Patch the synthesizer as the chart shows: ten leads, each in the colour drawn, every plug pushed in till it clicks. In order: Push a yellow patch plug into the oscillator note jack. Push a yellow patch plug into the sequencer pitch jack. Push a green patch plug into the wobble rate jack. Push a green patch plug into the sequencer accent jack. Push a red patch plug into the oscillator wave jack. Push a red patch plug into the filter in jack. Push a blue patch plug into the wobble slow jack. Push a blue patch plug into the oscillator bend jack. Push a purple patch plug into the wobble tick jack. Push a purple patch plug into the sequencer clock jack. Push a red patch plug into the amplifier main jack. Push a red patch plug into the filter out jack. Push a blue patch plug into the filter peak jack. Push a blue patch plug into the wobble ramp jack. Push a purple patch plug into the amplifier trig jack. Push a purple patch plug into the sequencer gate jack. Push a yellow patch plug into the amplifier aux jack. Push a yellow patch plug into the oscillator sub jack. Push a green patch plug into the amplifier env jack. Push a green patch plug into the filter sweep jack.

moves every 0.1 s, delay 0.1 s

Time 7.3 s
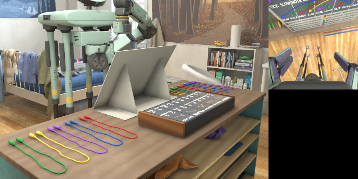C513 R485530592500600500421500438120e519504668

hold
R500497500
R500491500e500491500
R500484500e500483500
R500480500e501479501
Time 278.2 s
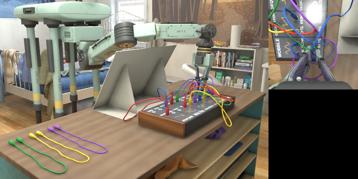C513 R575565548493599492424500566010e490508541

R500508500500500500500
R501509501
R501509501501500500500
R501510501
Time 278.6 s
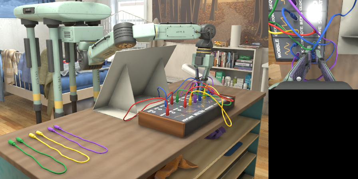C513 R575566548493600492425500566010e489508541

R500510500
R500509501500500500500
R500507501
R501507501
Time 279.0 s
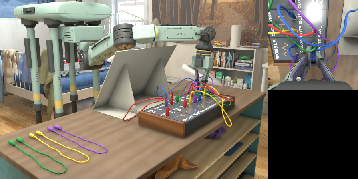C513 R575568548494600493425500566010e489509540

R501508500
R501508500500500500500
R501509500
R501510500501500500500
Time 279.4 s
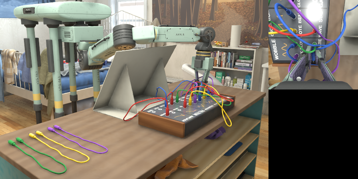C513 R575569548495600493425500566010e489510539

R501510501
R500510501
R500511501
R500511501501499501500
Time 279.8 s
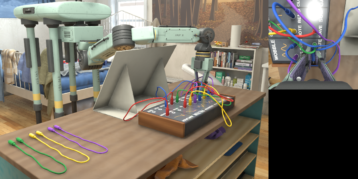C513 R575570548496600494425501566010e488510539

R501512501501499501500
R501512501501499500500
R501513500
R501502500500500501500
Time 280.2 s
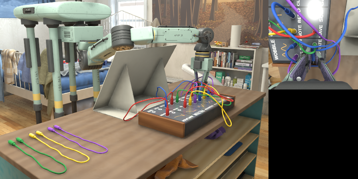C513 R575570548497600495425501566010e487511538

hold
R501502500
hold
hold
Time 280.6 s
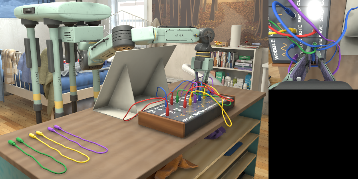C513 R575570548496600495425501566010e488511538

R500502500500500500500
R500504500497500499500
R500507501494500498500
R500510501
R500511500498500500500
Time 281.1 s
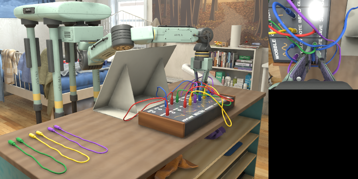C513 R575570548498600491425505566010e487510538

R500512500
R500513500
hold
hold
R500514500
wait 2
R500513500
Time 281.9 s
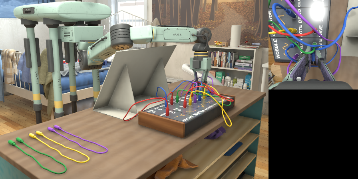C513 R575570548500599489425507566010e486509538

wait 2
R501503500500500501500
R500504500499499502500
R500499500498498503500
R499494500497495504500
R499490499494491507500
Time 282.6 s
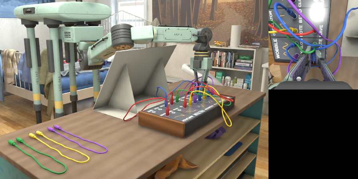C513 R575570548498599488424506565010e487509539

R499489498492487509500
R499490499491485511500
R498490498491486511500
R498481498493491507500e508488513
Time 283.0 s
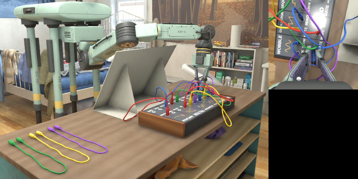C513 R574566547489597478414502551010e492507543

R498470499497497502500e501484510
R498461499501501499500e496483507
R498458499505502497500e493485504
R498457499508504495500e490486501
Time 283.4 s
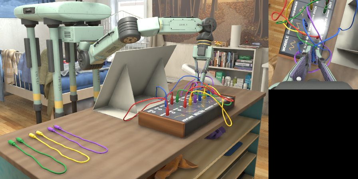C513 R574555547486595472411499545010e494502548

R497458499510505494500e489488500
R498463499509505494500
R499470499508504494500
R499483500
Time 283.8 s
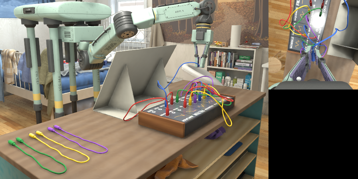C513 R573538546492599485413501550010e489497548

R499493500502501499500
hold
hold
hold
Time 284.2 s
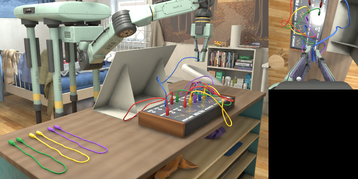C513 R572533547495599489414501552010e488496548

hold
hold
hold
hold
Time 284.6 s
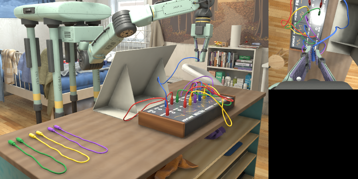C513 R572533547495599489414501552010e489496548

R500497500502506497500e496503495
R498494497504512494500e490507488
R487494482505513493500e478505481
R475496466504510495500
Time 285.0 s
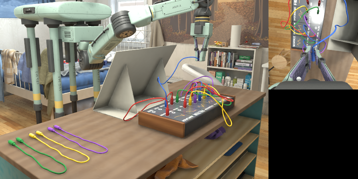C513 R572532546498600492419503559010e487497546

R464497452502506498500
R459499446e460502479
R457501444499500501500e460501483
R457501443e463501486
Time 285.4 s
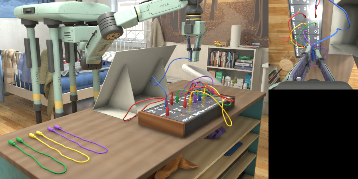C513 R559531529502600495425505566010e472498536

R457500443498500500500e467503487
R456500441e468504489
R456501442e471505491
R456501442499500501500e476504493
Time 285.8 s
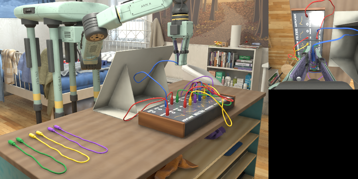C513 R542531506503600494425506566010e457499531

R456500442498500501500e480504494
R456500442e484505496
R456501442498500501500e489506496
R459503445e495506496
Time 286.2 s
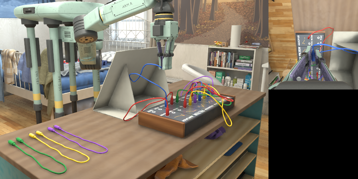C513 R524531482502600493425507566010e449501529

R463515451497500505500e499509496
R471528461496501508500e501512495
R484534477496500509500
R494529491497500508500
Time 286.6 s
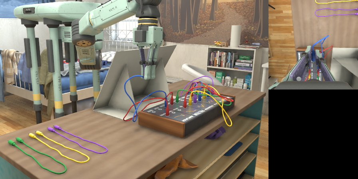C513 R508537462497599490425504566010e448505527

R499517499498500505500
R501506501
hold
hold
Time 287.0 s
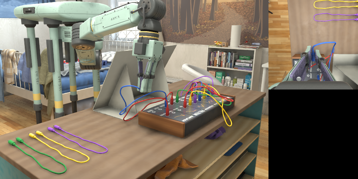C513 R506545460489599487425500566010e448508525

hold
hold
hold
R502503500
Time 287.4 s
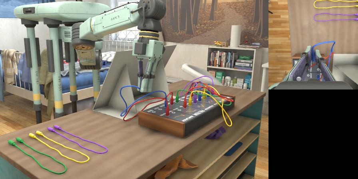C513 R507544460489599487425500566010e448508525

R506511500499499501500e501497502
R510522501498498501500e501494503
R512532502e500492504
R510540503500498500500e499493504
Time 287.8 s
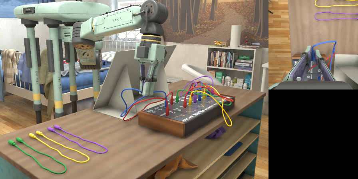C513 R509549460488598486424500565010e448507526

R505543503e499491504
R499542504501501499500e497491504
R495532503501503499500e497493503
R495521502e498496502
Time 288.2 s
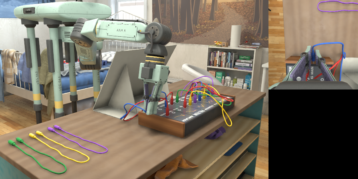C513 R511566461488598486424500564010e448504527

R497510501e499498501
R499503500e500499500
hold
hold
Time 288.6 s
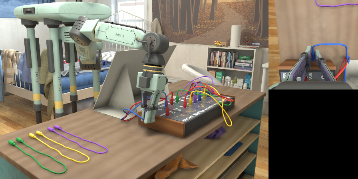C513 R510571462488598487425500566010e448503528

R501500500500500500508
Re498505497
R502500502
R503500504e498505497
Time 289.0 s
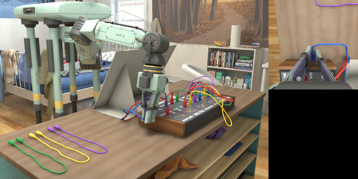C513 R510571462488598487425500566011e448503527

R504497505e499504498
R503496504e499504498
R504494504501500499500e500503498
R505492505e500503498
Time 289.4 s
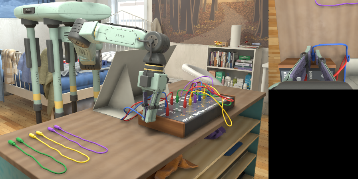C513 R510571463488598486425500566011e447505527

R506491506e500502499
R506492507e500503498
R507493507e501503499
R507494508e502503498
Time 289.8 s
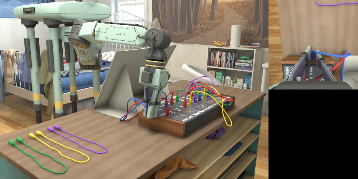C513 R512567464489598487425500566011e446506526

R507496508e502504498
R507498508501500500490e501504498
R505499505e500506498
Re500506498
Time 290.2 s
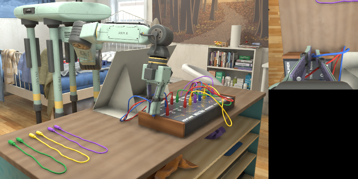C513 R514566467488598487425500566011e447507526

hold
R502498501
R501489501e499501500
R501476501
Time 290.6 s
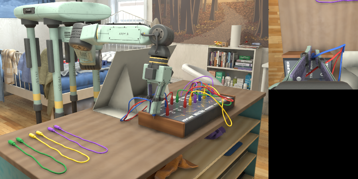C513 R515565467488598487425500566010e447509525

R501458501501500496500
R501445501502500493500
R503438505502499492500e503479510
R510438512503498492500e508477512
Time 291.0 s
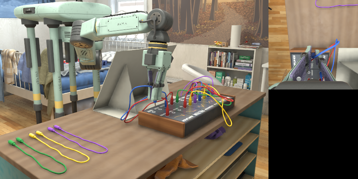C513 R515551468493599488425503566010e447505527

R522454528502496494500e509484509
R533470543502494496500e508493505
R539488552501493499500
R541495555501493500500
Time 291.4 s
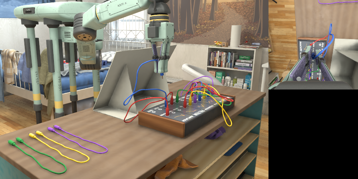C513 R523531478503600491422508562010e450499530

R541500555501494500500
R540501555502494499500e521505501
R541501555502493499500e525505502
R541501555501493500500e528501506
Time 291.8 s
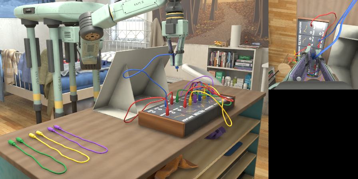C513 R540530501504600492417507555010e456499531

R541499555501493500500e531498510
R542499557501493500500e534499513
R541500554501493499500e535499515
R540503553500493500500e536500517
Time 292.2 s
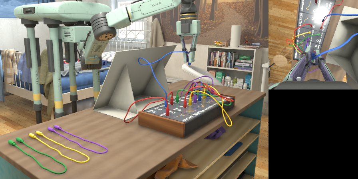C513 R557530523504600494412506547010e469499535

R537512551499494501500e537503517
R535525548497494503500e537507517
R525541533495496505500e530512512
R513548518494498507500e521515506
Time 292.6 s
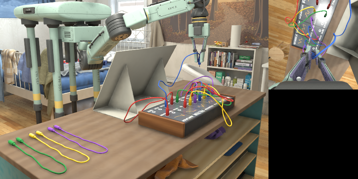C513 R572535544502600493408505538010e485500542

R504543506494500506500
R501532502495500504500
R500516500
hold
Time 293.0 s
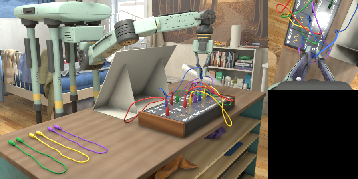C513 R576552549494599485407500537010e491505544

hold
hold
hold
hold
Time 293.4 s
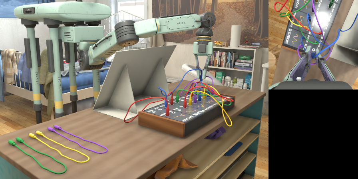C513 R576553549494599484407500537010e491506543

hold
hold
hold
hold
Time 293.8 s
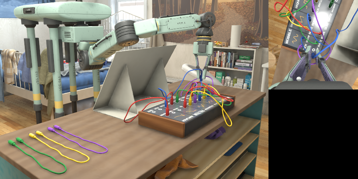C513 R576553549494599484407500537010e491506543

hold
hold
hold
hold
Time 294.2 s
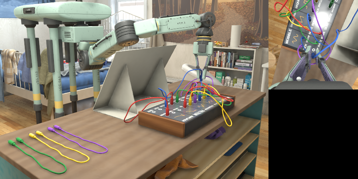C513 R576553549494599484407500537010e491506543

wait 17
R500509501495500502500
R500518502490500503500
R500523503491500503500
R500521501495500502500e503503501
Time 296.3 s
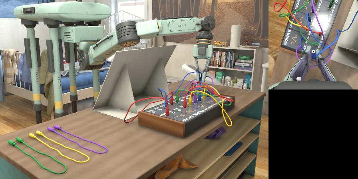C513 R576557549491597476407501537010e493506544

R499513499
R500505500
hold
hold
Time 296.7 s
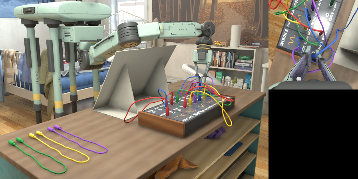C513 R576562549490596474407501537010e494507544

hold
hold
hold
hold
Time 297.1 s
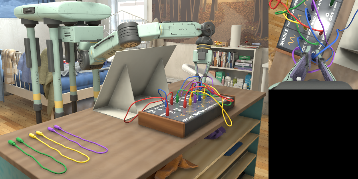C513 R576562549490596474407501537010e494507544

hold
R500500500504500498500
R499500499507500497500
hold
R500500500502500499500
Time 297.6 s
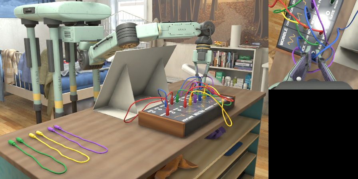C513 R575562549493598479407501537010e492508543

hold
hold
hold
R500503500
R500506500
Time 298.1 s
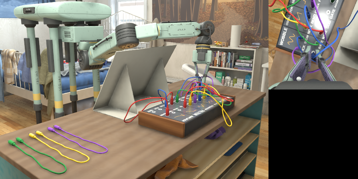C513 R576562549493598480407501537010e492508542

R500508500
R500507500
R500508500
R500510500
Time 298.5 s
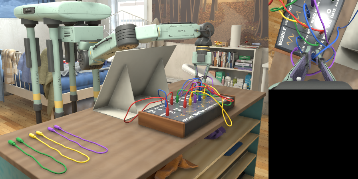C513 R576564549494598480407502537010e492509542

R501510501
R500507501
R501508501
R501510501
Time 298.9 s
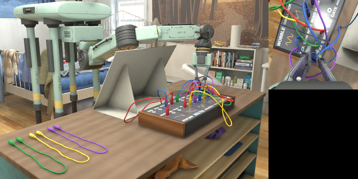C513 R575566549494598479407502537010e492510541

R501511501
hold
R501511501
R500509501
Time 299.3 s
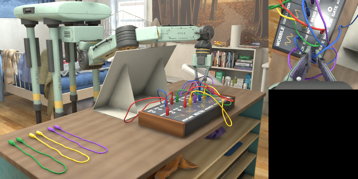C513 R576567549493598479407501537010e492511541

R500508501501499500500
hold
hold
R501503500
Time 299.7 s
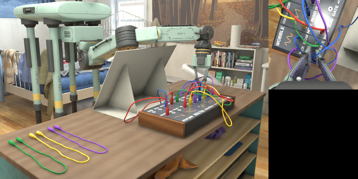C513 R575567549494598479407502536010e492511541

R501504500501500501531
R501505501
hold
R500501500
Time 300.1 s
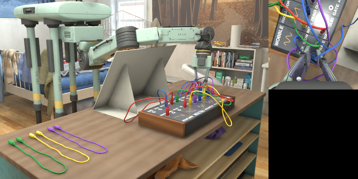C513 R576568549493598480407501536020e492512541

hold
hold
hold
hold
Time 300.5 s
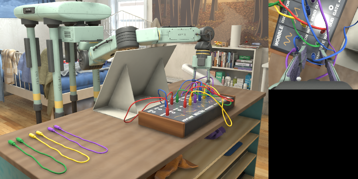C513 R576568549493598480407501536041e492512541

R500499500
R498491496
R497481492
R497465492
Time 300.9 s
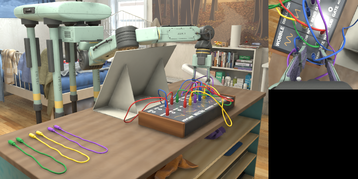C513 R575566548493598480407501536041e492511541

R499451497e498479510
R501444501e503475516
R502446503e505477518
R501458502e505484515
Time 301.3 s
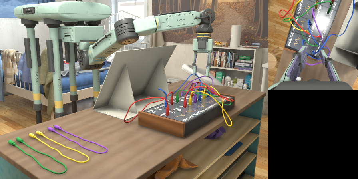C513 R575546547493598480407501536041e491504544

R501470501e503489511
R500484500
hold
hold
